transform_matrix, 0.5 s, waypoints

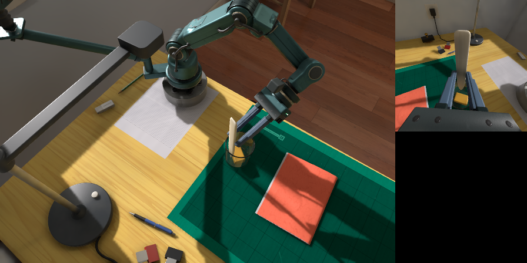R 288 99 155, 34 -77 -55, -93 -36 -6, 23. Camera 611 -32 791, -49 5 -87, 15 99 -2
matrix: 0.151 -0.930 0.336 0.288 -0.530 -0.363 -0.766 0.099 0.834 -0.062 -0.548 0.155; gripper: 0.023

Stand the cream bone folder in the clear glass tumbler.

matrix: 0.189 -0.933 0.307 0.290 -0.612 -0.357 -0.706 0.094 0.768 -0.054 -0.638 0.130; gripper: 0.016
